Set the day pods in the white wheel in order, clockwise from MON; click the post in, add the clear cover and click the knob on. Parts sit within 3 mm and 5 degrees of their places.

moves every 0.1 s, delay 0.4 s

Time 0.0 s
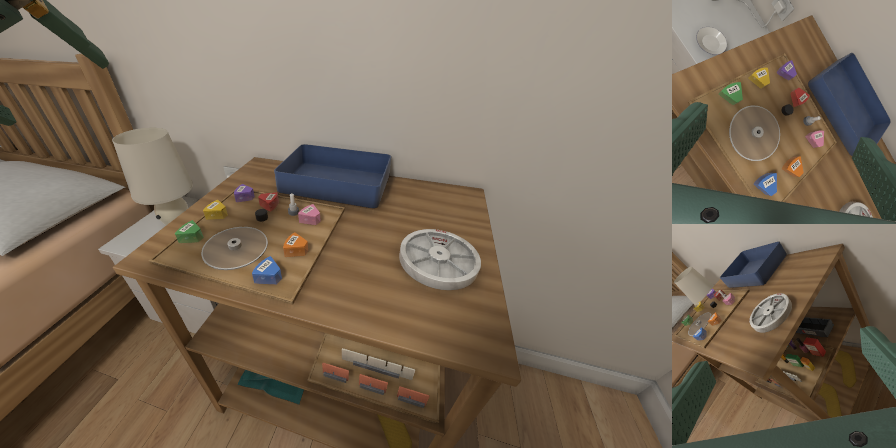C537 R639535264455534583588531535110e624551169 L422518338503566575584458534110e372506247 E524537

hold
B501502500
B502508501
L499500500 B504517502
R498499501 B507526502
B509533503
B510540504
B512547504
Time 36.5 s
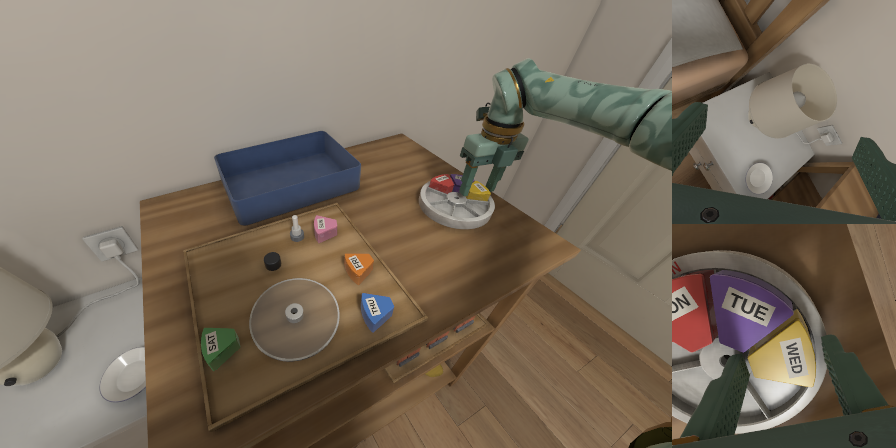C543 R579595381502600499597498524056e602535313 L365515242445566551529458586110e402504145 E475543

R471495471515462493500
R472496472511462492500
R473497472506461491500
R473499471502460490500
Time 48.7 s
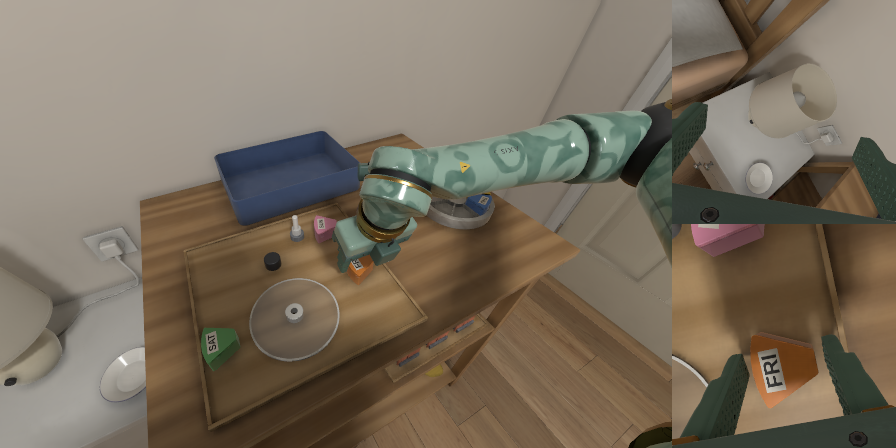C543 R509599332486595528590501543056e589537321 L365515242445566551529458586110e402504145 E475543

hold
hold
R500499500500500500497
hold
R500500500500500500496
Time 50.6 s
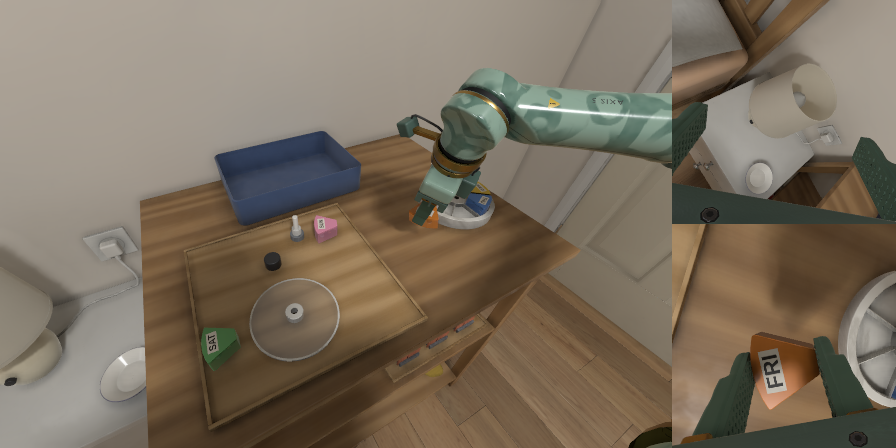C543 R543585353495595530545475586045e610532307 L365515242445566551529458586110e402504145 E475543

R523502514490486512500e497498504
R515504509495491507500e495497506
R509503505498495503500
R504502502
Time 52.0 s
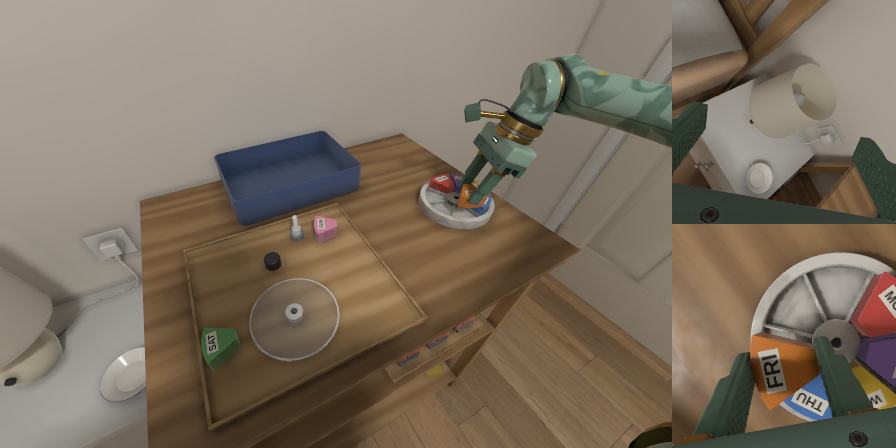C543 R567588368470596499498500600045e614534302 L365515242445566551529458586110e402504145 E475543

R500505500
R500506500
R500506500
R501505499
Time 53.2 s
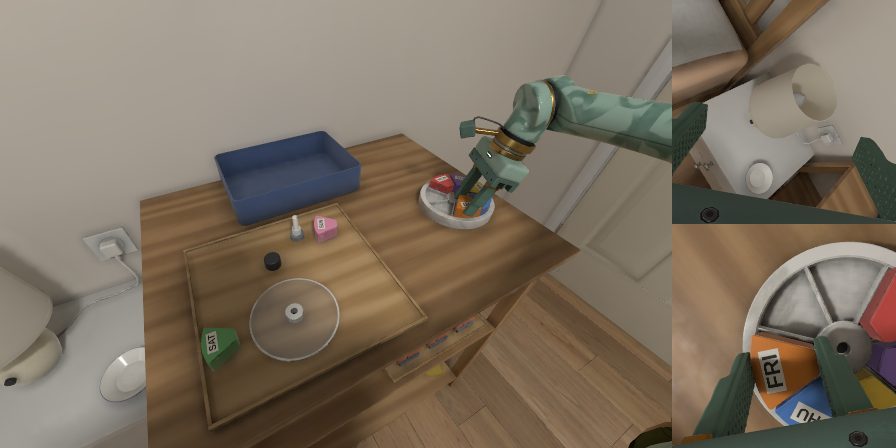C543 R567596367470596500498500600045e614536302 L365515242445566551529458586110e402504145 E475543

hold
hold
hold
R500500500500500499511
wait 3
R500494500
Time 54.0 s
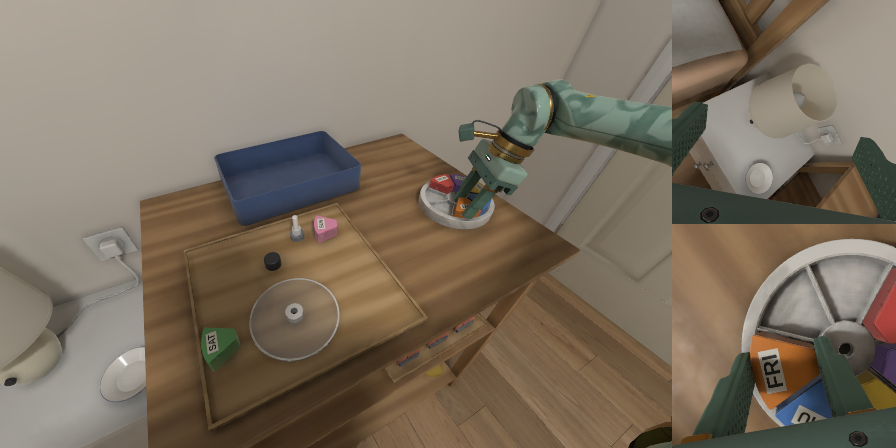C543 R567597367470596500498500600045e614536302 L365515242445566551529458586110e402504145 E475543

R500484500
R491477494502503499500
R476477484505507495500
R463481475508511491500
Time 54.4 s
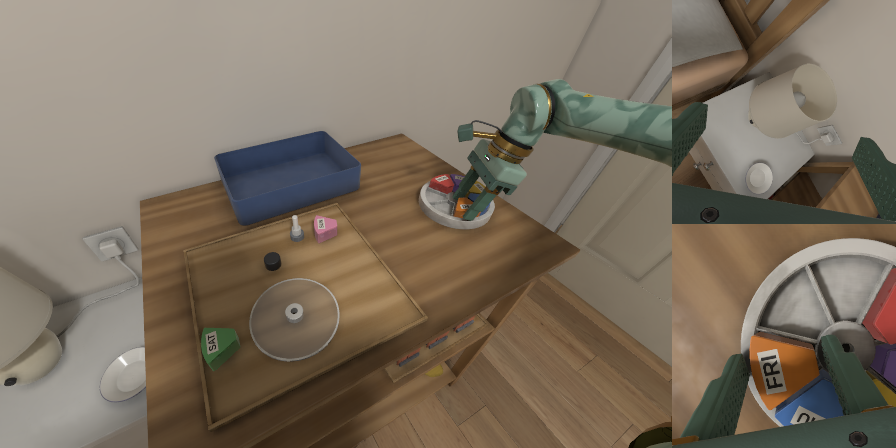C543 R567597367471596500498500600056e614536303 L365515242445566551529458586110e402504145 E475543

R455488471512514489500
R451494469513516490500
R448496467512518494500e479488520
R447498466507519499500e474487524
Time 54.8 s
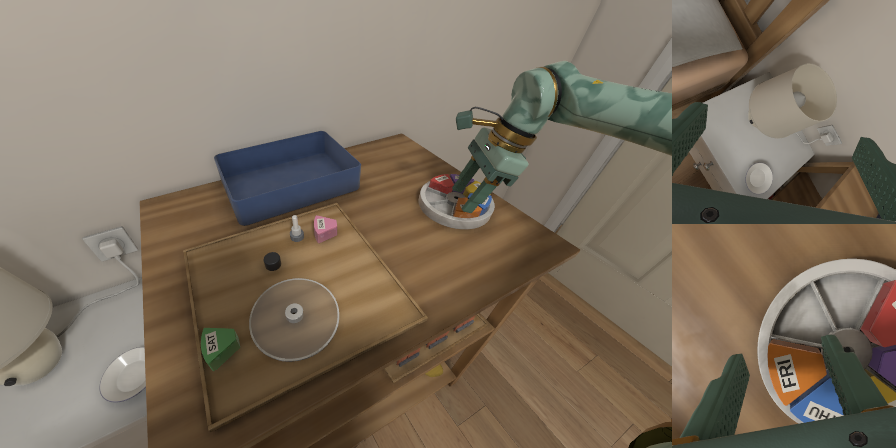C543 R562589365474596504503496600056e615535301 L365515242445566551529458586110e402504145 E475543

R447499465502518505500e469488525
R446500464497518508500
R446501463495518510500
R445501463494518511500
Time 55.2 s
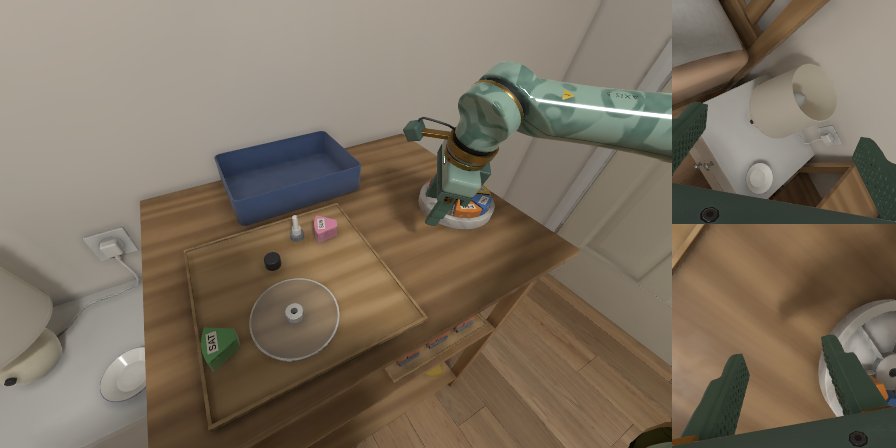C543 R541585352491596526524477594056e611531305 L365515242445566551529458586110e402504145 E475543

R445500463493518511500
R445500463493518511500
R445500463492517510500
R445501464493517508500
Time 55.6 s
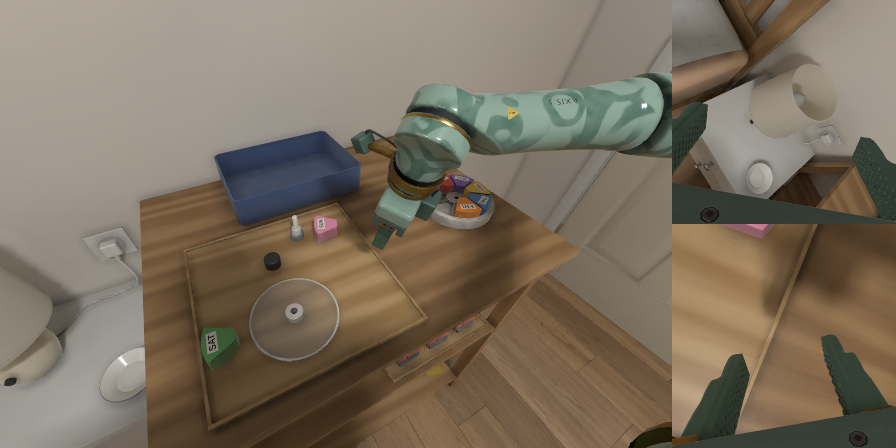C543 R518585337489595528550480584056e596528316 L366515242445566551529458586110e402504145 E475543

R446501464495517506500
R446502464497516503500
R448504466500515500500
R453506470503513499500
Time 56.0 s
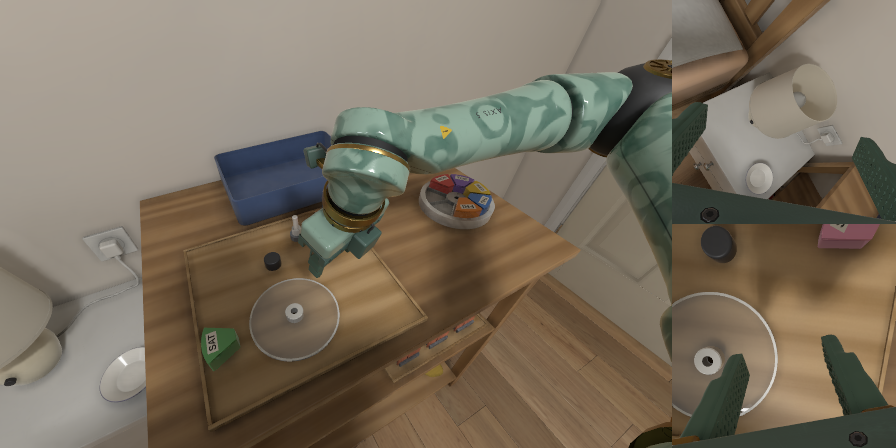C543 R494585321481595524572497570056e575529325 L366515242445566551529458586110e402504145 E475543

R461508474504510499500
R473510482502507499500
R485511489501504499500
R493508495501502500500
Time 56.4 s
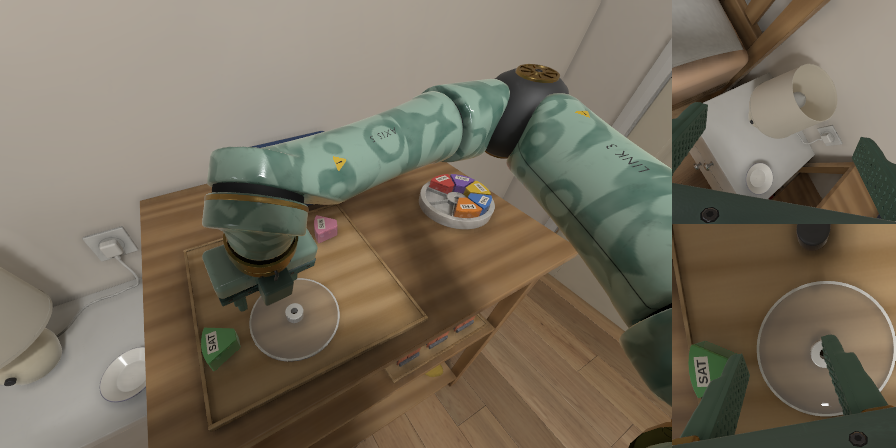C543 R471587306483595524586503551056e545530327 L366515242445566551529458586110e402504145 E475543

hold
R500501500
hold
hold
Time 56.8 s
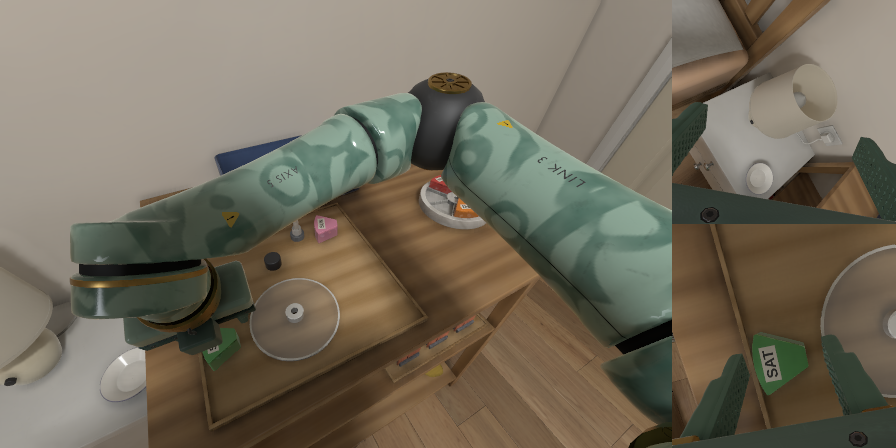C543 R459591298488595530591499540056e526531322 L366515242445566551529458586110e402504145 E475543

hold
R500507499500500501500
R500514498500500502500
R500515498
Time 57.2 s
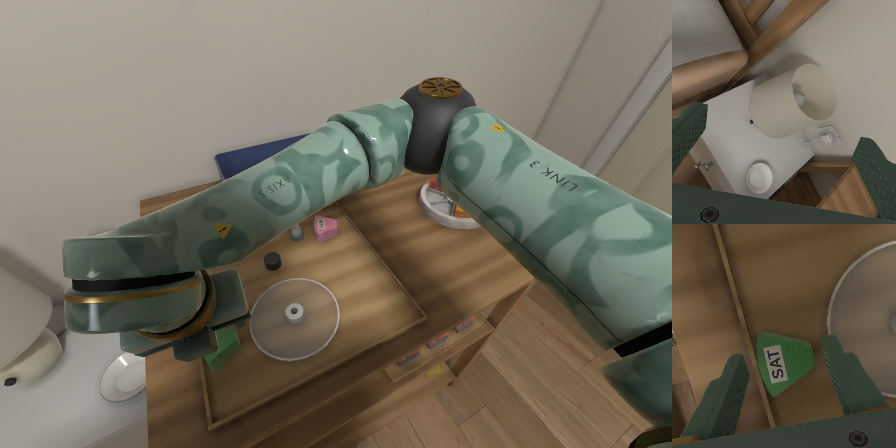C543 R458592297488594530592499540056e524532321 L365515242445566551529458586110e402504145 E475543

R500512499500500501500
R500507500
hold
hold
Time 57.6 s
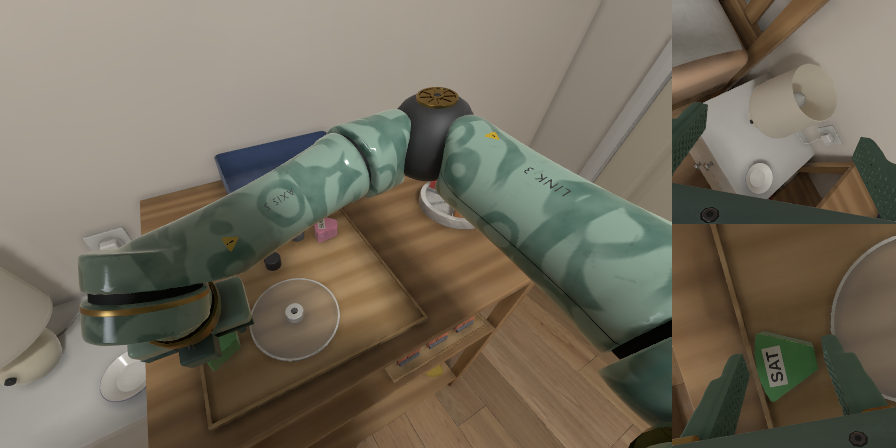C543 R458596297486594530592501540056e524534321 L365515242445566551529458586110e402504145 E475543

hold
R500500499500500500488
hold
hold
R501500500
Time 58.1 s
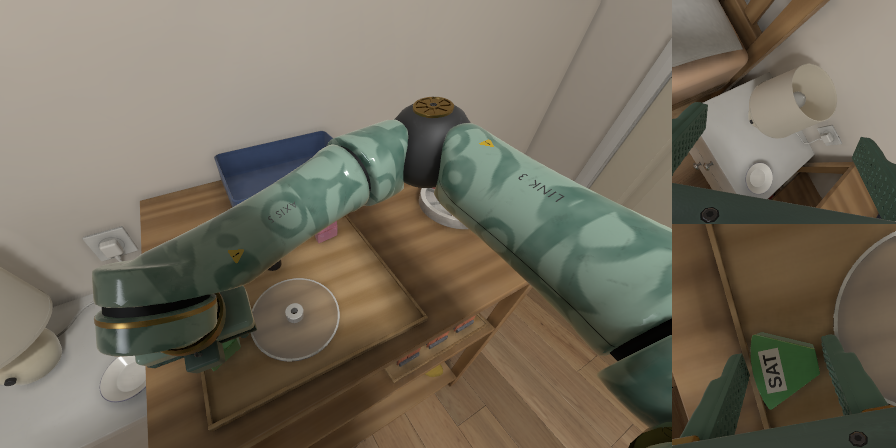C543 R458599297486594530592501540056e525536322 L365515242445566551529458586110e402504145 E475543

R501494500
R501485500
R508477505500499501500
R519472515498498502500
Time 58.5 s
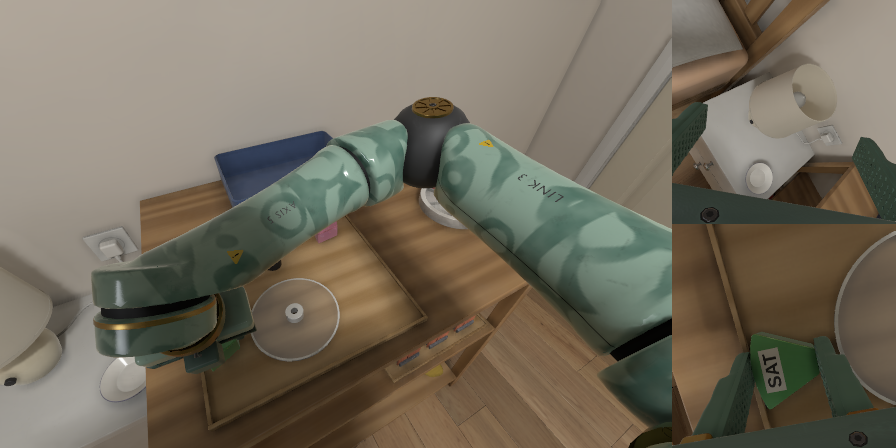C543 R458599297486594530592501540045e524537321 L365515242445566551529458586110e402504145 E475543

R532474524496497503500
R542481531495496504500
R548488535496496503500
R549494536498496501500
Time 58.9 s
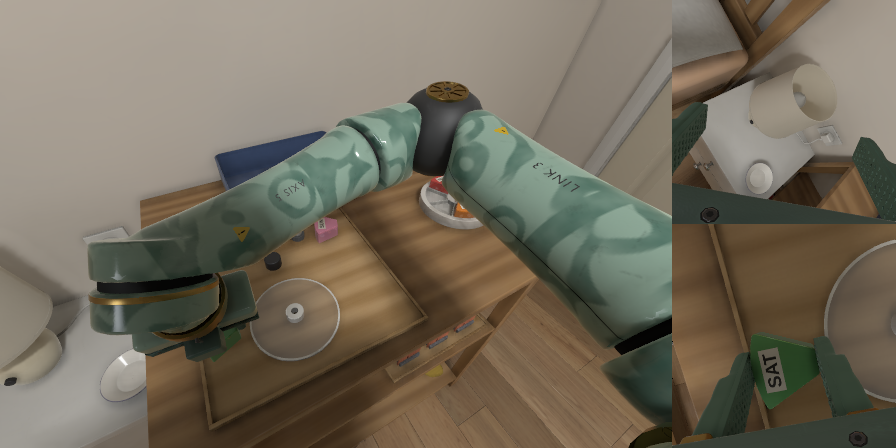C543 R460592298484594530591502541045e527533322 L365515242445566551529458586110e402504145 E475543

R550497537500496499500
R550499538502496497500
R551499538504497495500
R551499539504497494500e548493484
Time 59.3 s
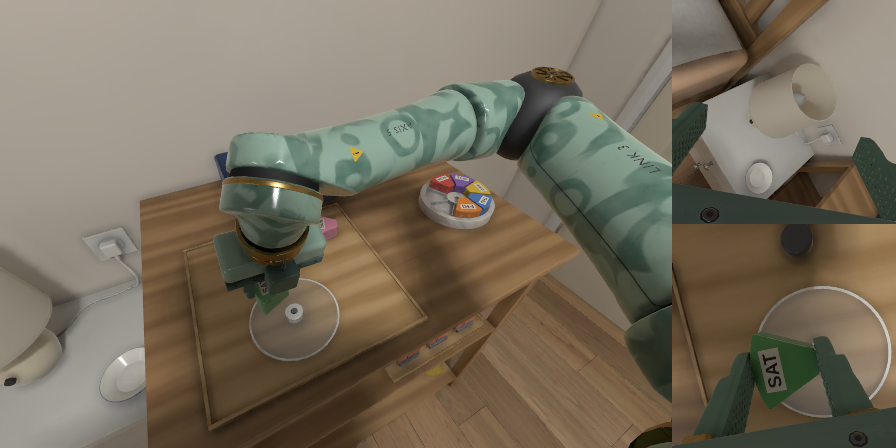C543 R478584312478595523589509546045e553531328 L365515242445566551529458586110e402504145 E475543

R552500539504497493500
R552500539504497493500
R552499539504497494500
R551499538504496494500
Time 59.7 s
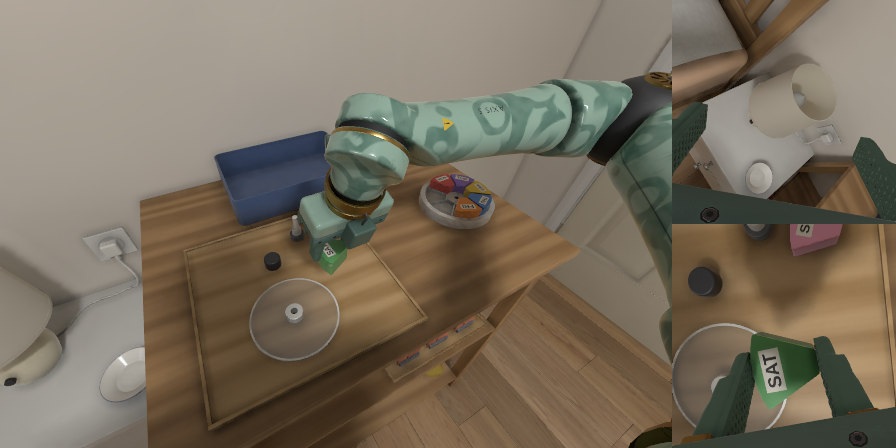C543 R500584328481595525586504551045e579531324 L365515242445566551529458586110e402504145 E475543

R550500538503496496500
R549500538501496499500
R549501538499496502500
R547502536498496504500
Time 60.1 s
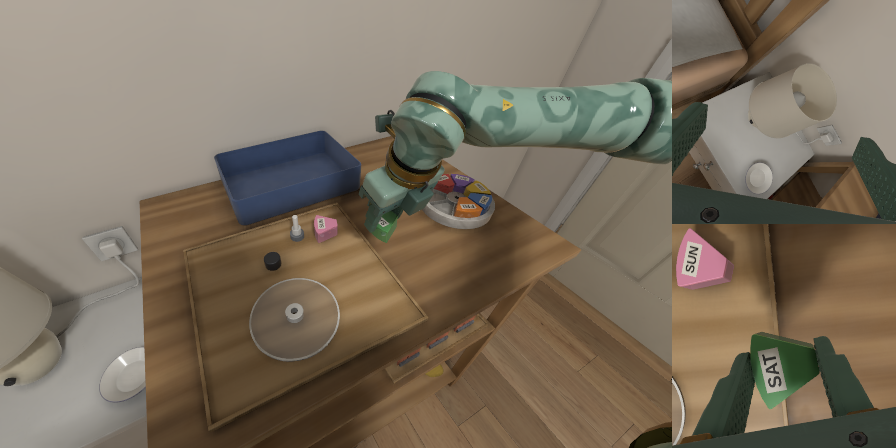C543 R522584345488595529583494555045e598531316 L366515242445566551529458586110e402504145 E475543

R542503532498497505500
R535504527499497505500
R525505519500498503500
R517506512500499501500
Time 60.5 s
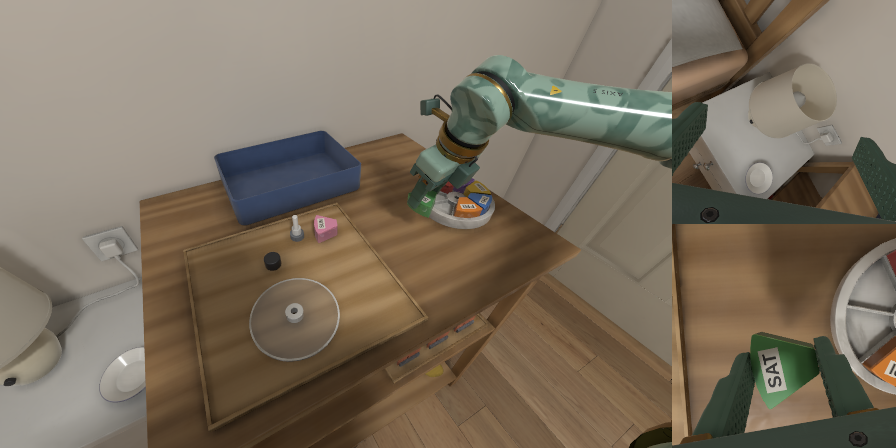C543 R543584361486595528580494560045e610534306 L366515242445566551529458586110e402504145 E475543

R509505506
R503503502
hold
hold
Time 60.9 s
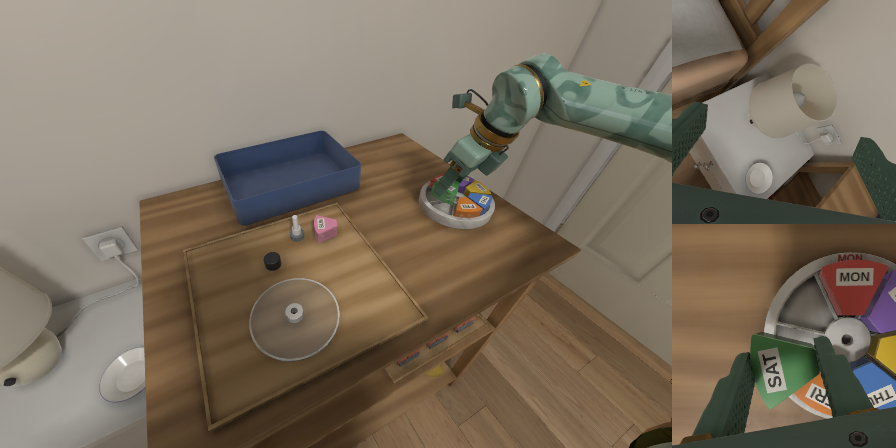C543 R557586371480595525577500563045e615536302 L366515242445566551529458586110e402504145 E475543

hold
hold
R500500500
R500502500e500496500
R500504500
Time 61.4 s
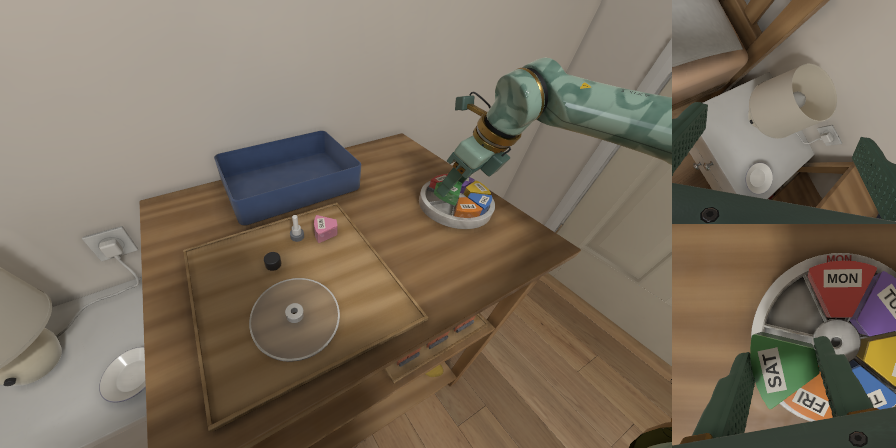C543 R558588372480595525577499563045e615537302 L366515242445566551529458586110e402504145 E475543

R500504500
R499506500
R499506500
R500505499
R500504499
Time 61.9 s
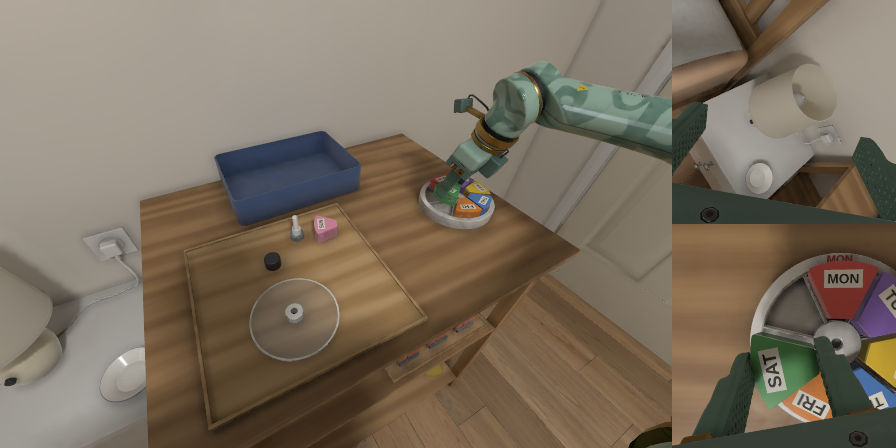C543 R558589373480595525577499564045e615536302 L365515242445566551529458586110e402504145 E475543

R500505500
R500505500
R501505500
R500505499
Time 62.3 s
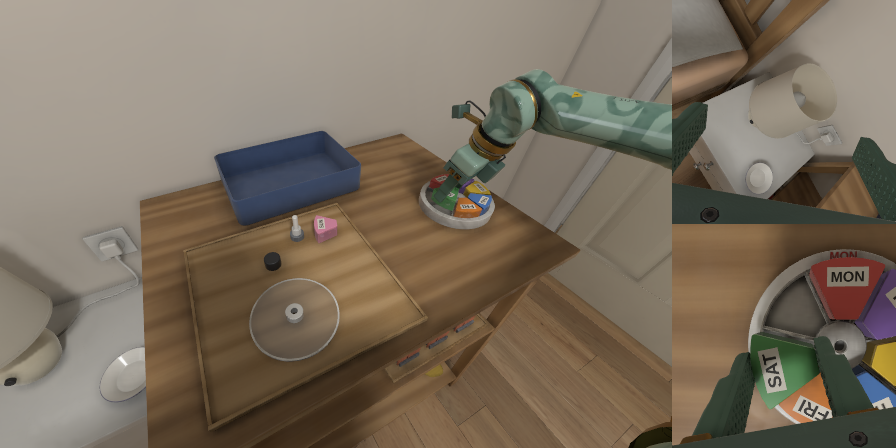C543 R558592373480595525577499563045e614536302 L365515242445566551529458586110e402504145 E475543

R500506499
R500505500
R501505500
R500504499
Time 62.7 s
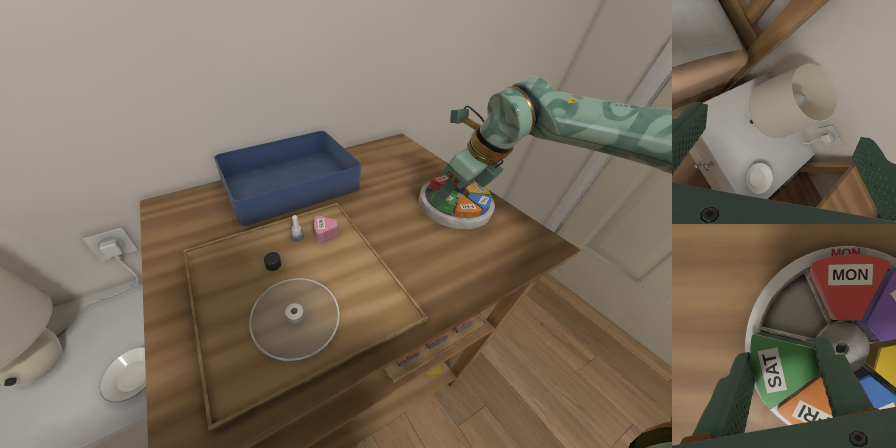C543 R558594373480595525577499564045e614537302 L365515242445566551529458586110e402504145 E475543

hold
hold
hold
R500500500499500500511
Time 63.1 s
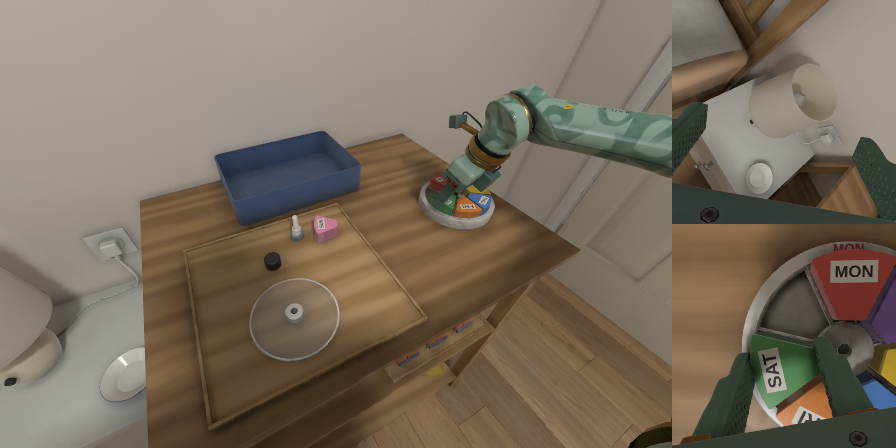C543 R558597373480595525577499564045e614538302 L365515242445566551529458586110e402504145 E475543

hold
hold
hold
R500497500
R500489500
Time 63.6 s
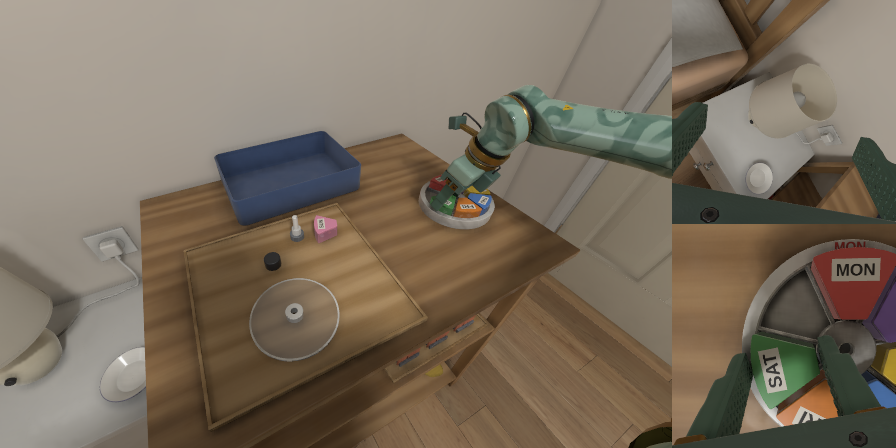C543 R558597373480595525577500563056e614538303 L365515242445566551529458586110e402504145 E475543

R497482499
R484480495501504496500
R468482492501508493500
R455487489503512493500
R448492488505515496500
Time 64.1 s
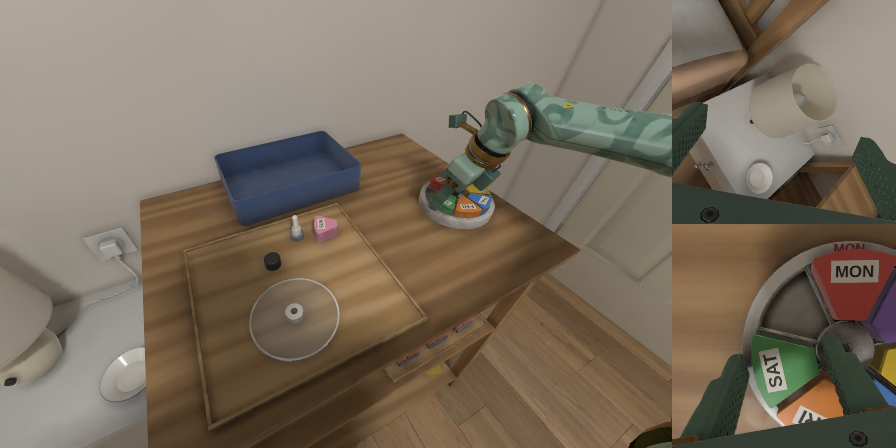C543 R558595373480595525577500564056e614537303 L365515242445566551529458586110e402504145 E475543

R444496487503515501500
R443498486499515507500e468496522
R443499485497515510500e467497520
R444500485495515509500
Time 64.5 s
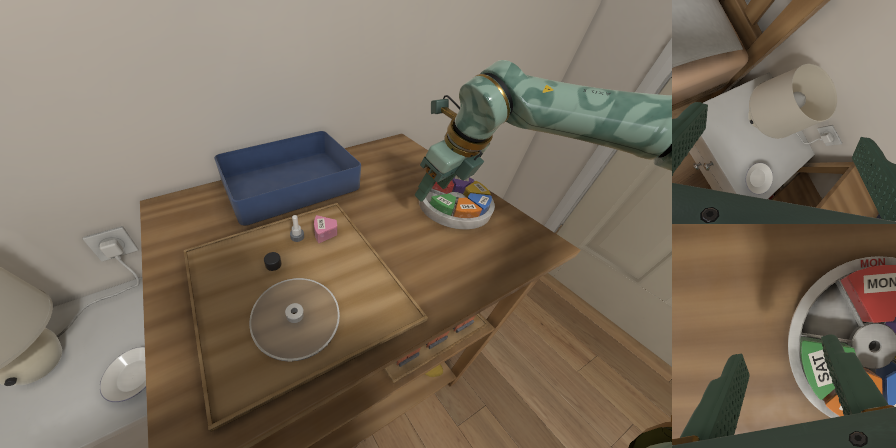C543 R546588370490595529583493555056e608534308 L365515242445566551529458586110e402504145 E475543

R447503483487514504500
R450505482479512499500
R457506483479509495500
R467507486483506493500
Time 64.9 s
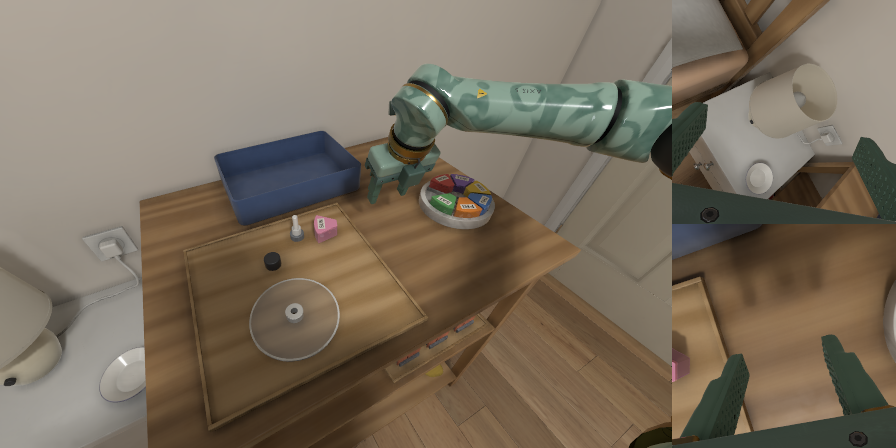C543 R521587364490594532594498534056e594532318 L366515242445566551529458586110e402504145 E475543

R480508491490504495500
R489508495495503498500
R496505498
hold
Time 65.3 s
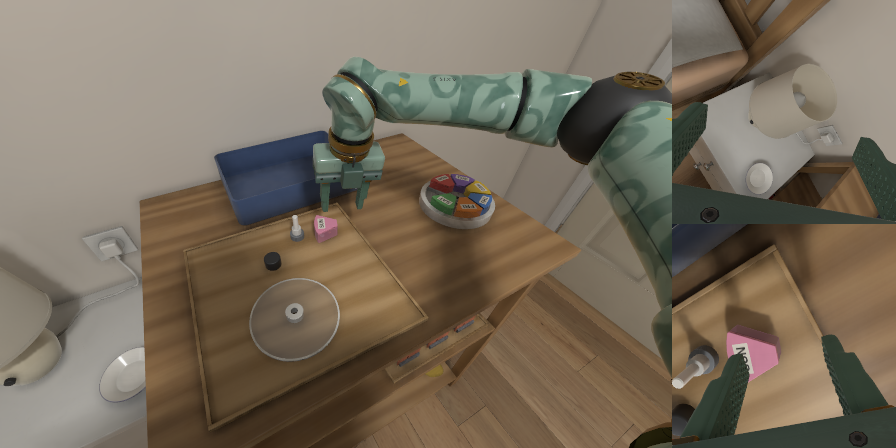C543 R500589357495599509599504516056e572532326 L366515242445566551529458586110e402504145 E475543

hold
hold
R501507500501500499500
R501515500
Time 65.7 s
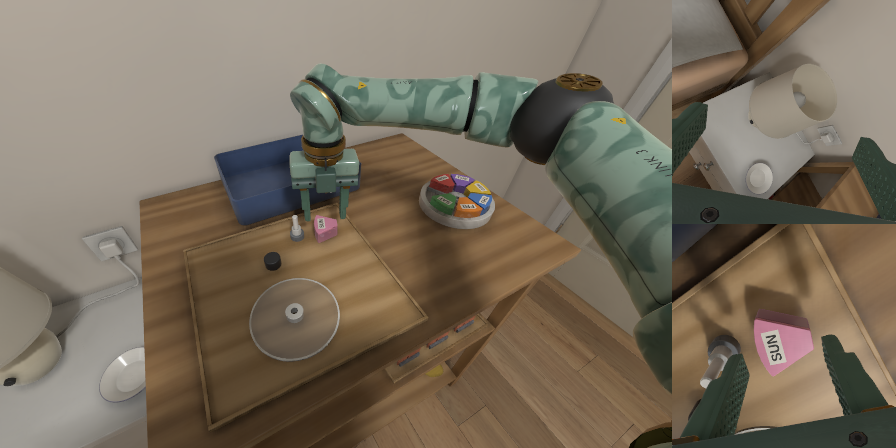C543 R494592355500600499599501511056e562533328 L366515242445566551529458586110e402504145 E475543

R501517500501500499500
R501514500501500500500
R500508500
R500502500
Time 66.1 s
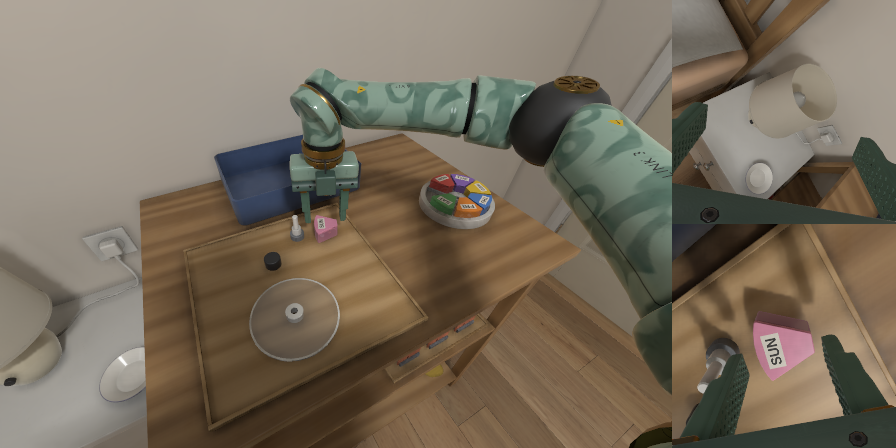C543 R494594355500600500599500511056e562533328 L366515242445566551529458586110e402504145 E475543

hold
hold
R500499500500500500488
hold
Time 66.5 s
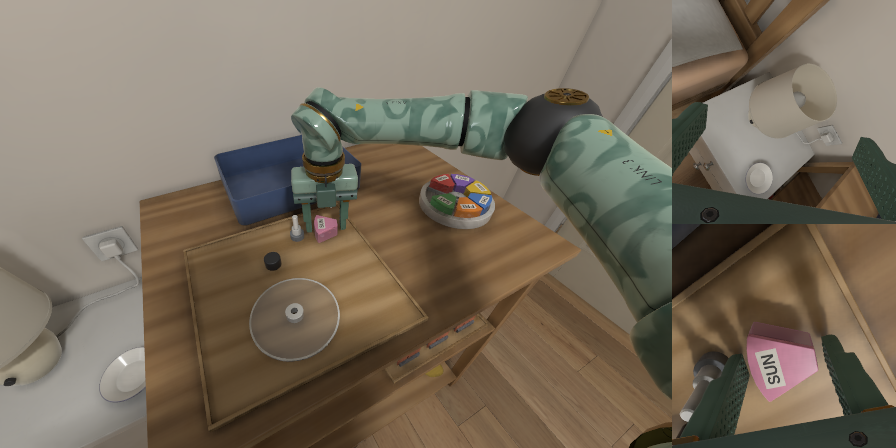C543 R494599355501600501599499511056e561537328 L366515242445566551529458586110e402504145 E475543

hold
R501500500500500500497
hold
hold
R500498499500500500496
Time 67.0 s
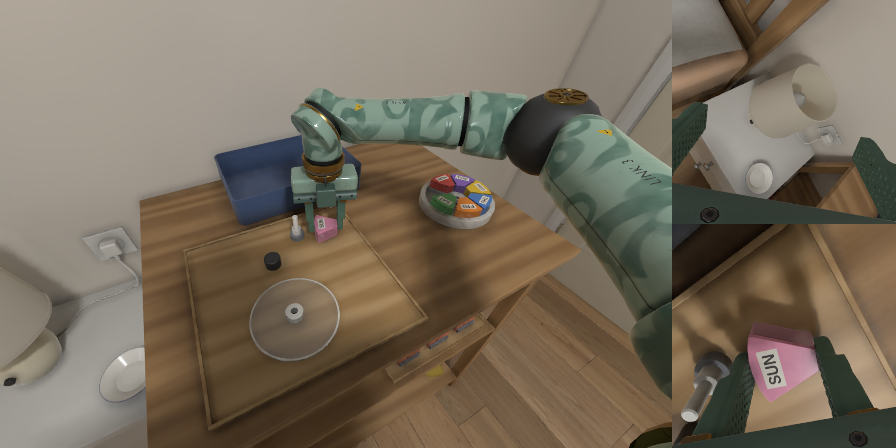C543 R494599355501600501599499511045e561536328 L366515242445566551529458586110e402504145 E475543

R500490499500500500508
R502481501502500501500
R513475508508502504500
R527473515514504508500
R540479522519506510500
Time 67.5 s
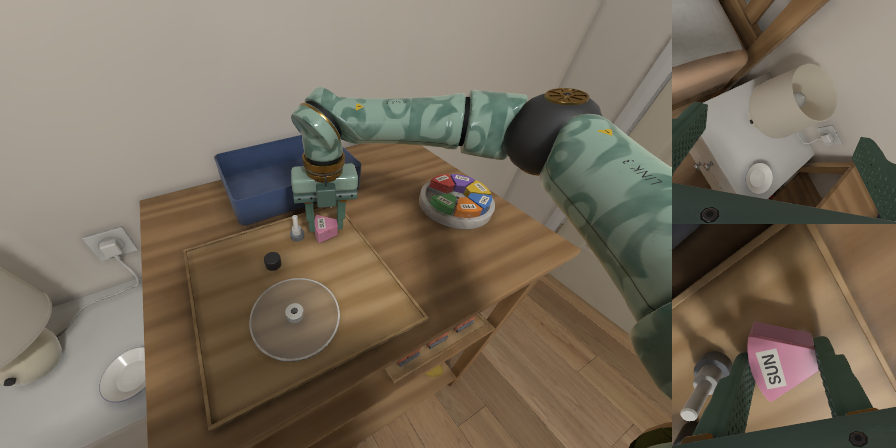C543 R494599355501600501599499511045e561536328 L366515242445566551529458586110e402504145 E475543

R548485527521507509500
R553491527515508505500
R554496524506509501500
R555499523501510498500
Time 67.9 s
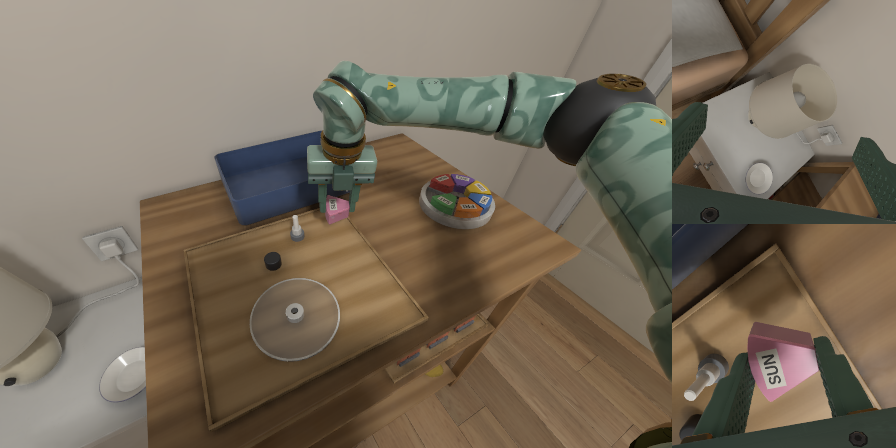C543 R502588359493598516600506508045e571532327 L366515242445566551529458586110e402504145 E475543

R555500523498510497500
R554502520489509496500
R551503516480507495500
R543503512478505496500e487491507
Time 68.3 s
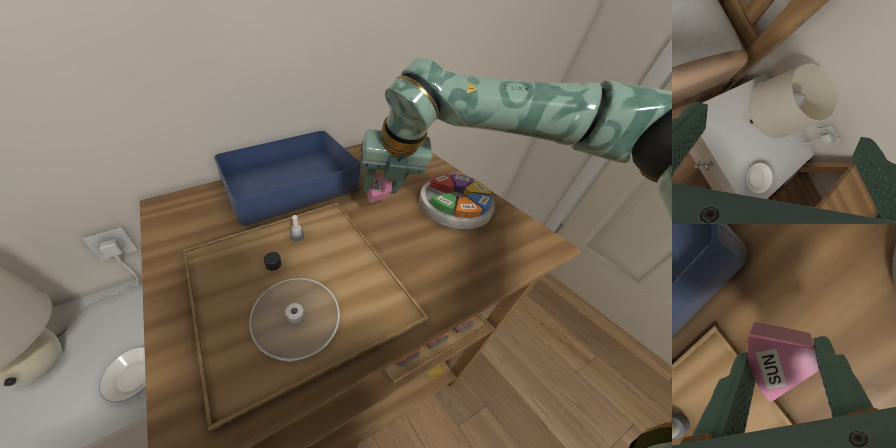C543 R525585370490594534599512497045e593534319 L366515242445566551529458586110e402504145 E475543

R534503510482504498500e485492508
R524504507489503499500
R515505504495502499500
R507503502
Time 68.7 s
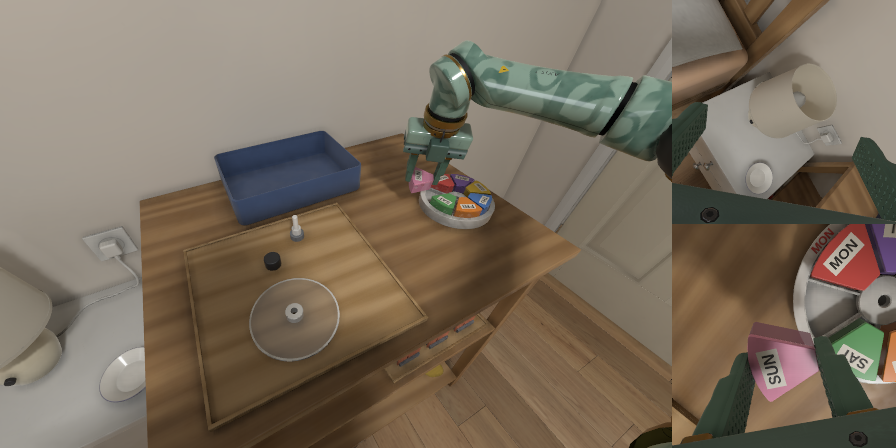C543 R547586379499599515599504484045e597533316 L366515242445566551529458586110e402504145 E475543

hold
hold
hold
hold
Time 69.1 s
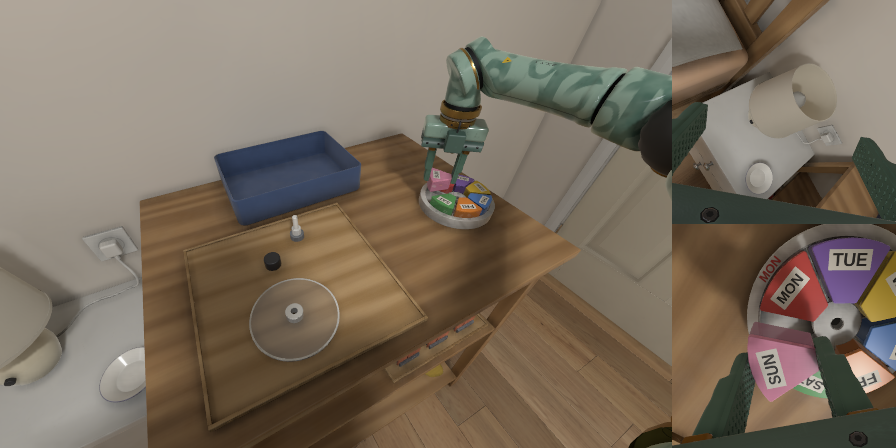C543 R557589381501600501598499479045e593532318 L366515242445566551529458586110e402504145 E475543

R501501499
R501503499
R500505499499500500500
R500505499
R501505499
R501505499
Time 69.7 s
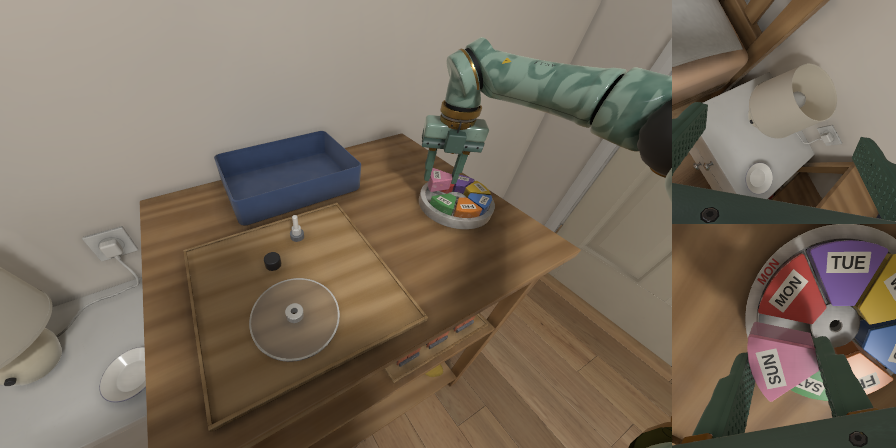C543 R557589381501600501598499479045e593532319 L366515242445566551529458586110e402504145 E475543

R500505499
R500505500
R500505500
R500505500
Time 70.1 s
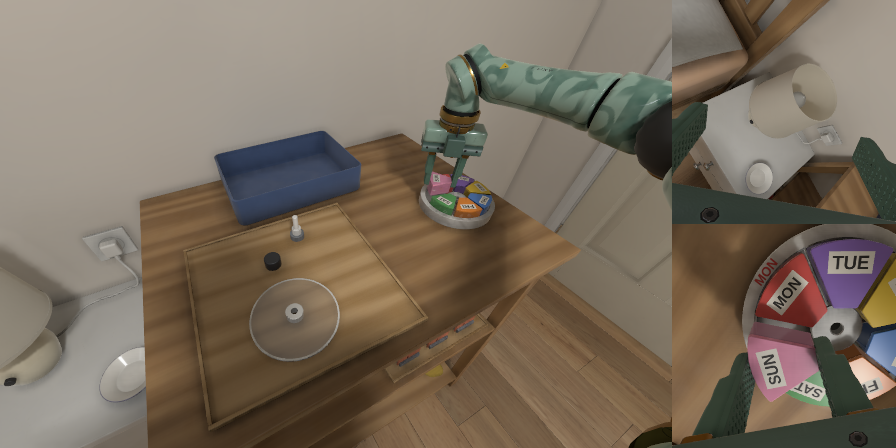C543 R557591381501600500598499480045e593533319 L366515242445566551529458586110e402504145 E475543

R500505499
R500506499
R500506500
R500505500
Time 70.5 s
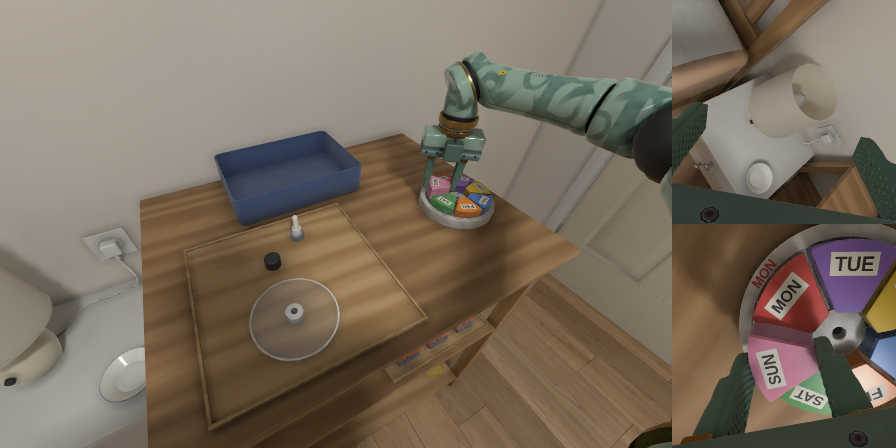C543 R557594381501600500598499480045e593534319 L366515242445566551529458586110e402504145 E475543

hold
R500501499
hold
hold
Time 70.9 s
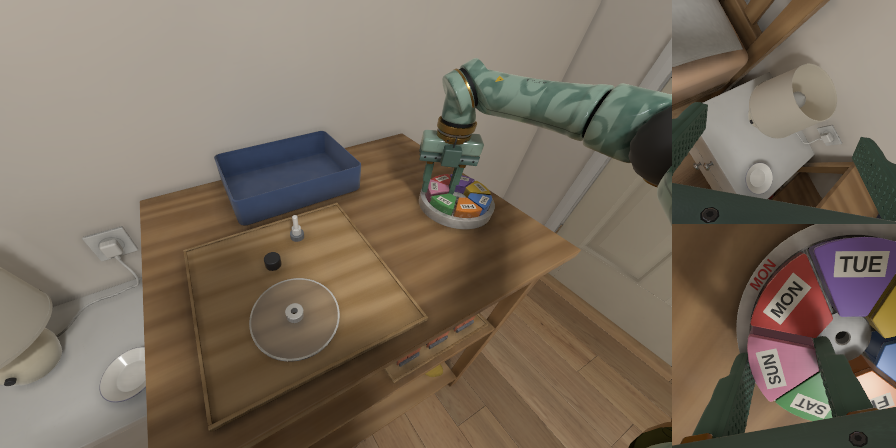C543 R557596381501600500598499479045e593535319 L366515242445566551529458586110e402504145 E475543

R501499500500500500510
hold
hold
hold
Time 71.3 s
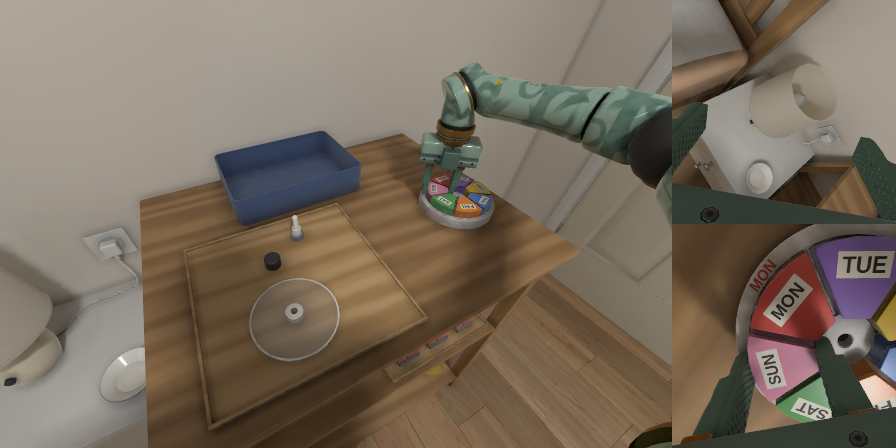C543 R557597381501600500598499479045e593536319 L366515242445566551529458586110e402504145 E475543

hold
R500493499
R499484499
R490475497505496501500
R477470494512492502500
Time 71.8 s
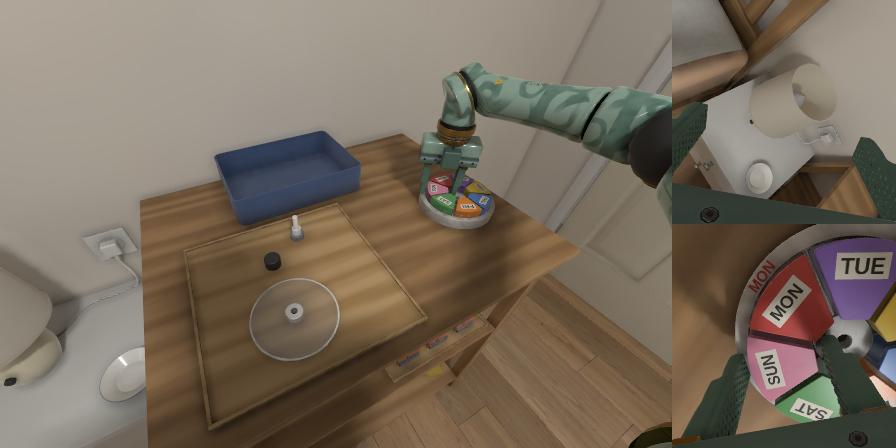C543 R557597381501600500598499479055e593536319 L366515242445566551529458586110e402504145 E475543

R464473490519489502500
R452481486524486502500
R445488483519483502500
R443492480511481500500
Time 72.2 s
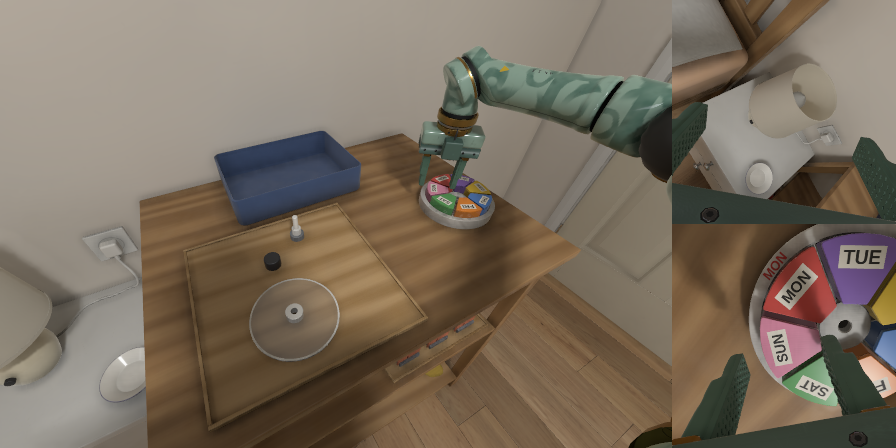C543 R554590380500600505599501483055e594533318 L366515242445566551529458586110e402504145 E475543

R442496478504480499500
R443498477501480499500
R443499476500480499500e468493514
R444500476500481499500
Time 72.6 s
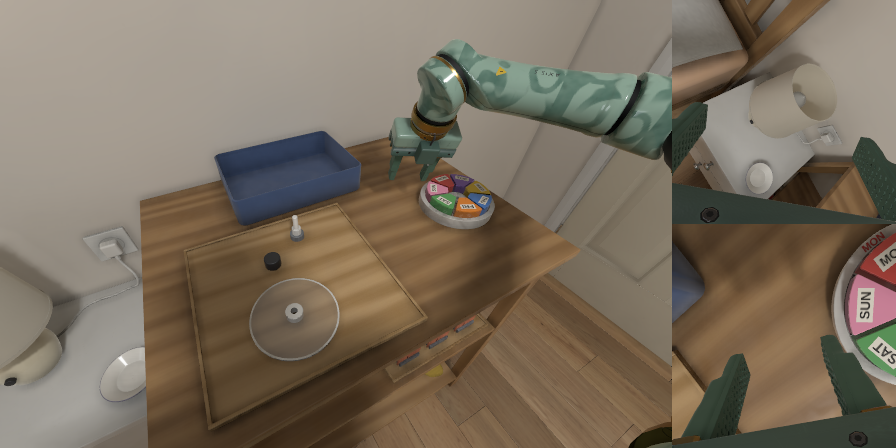C543 R533582374493594533600505506055e598532316 L365515242445566551529458586110e402504145 E475543

R444500476499481499500
R447502478499483500500
R453503481500487501500
R461503484501490501500
